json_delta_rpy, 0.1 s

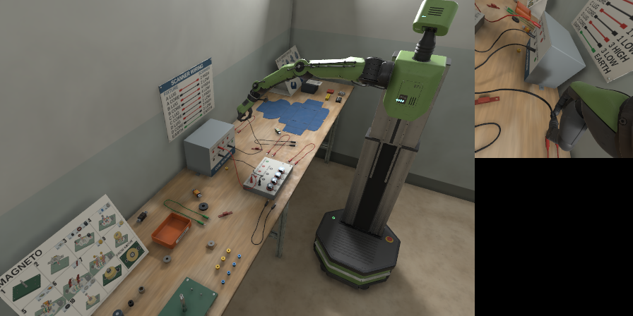R 100 -803 128, -14 -8 -99, 84 -54 -7, 1, tips 18 34 106, 18 57 108, 6 45 62, -10 43 56. Base. Camera 1485 -13 1059, -68 -41 -61, -51 86 -1

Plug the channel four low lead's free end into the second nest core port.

{"arm": {"position": {"x": 3.2, "y": 9.7, "z": 10.0}, "rotation": {"roll": 3.9, "pitch": -0.6, "yaw": 1.3}, "grip": 0.00, "thumb": {"thumb_x": 1.0, "thumb_y": 1.0, "thumb_z": -2.0}, "index": {"index_x": 1.0, "index_y": -2.0, "index_z": -2.0}}}
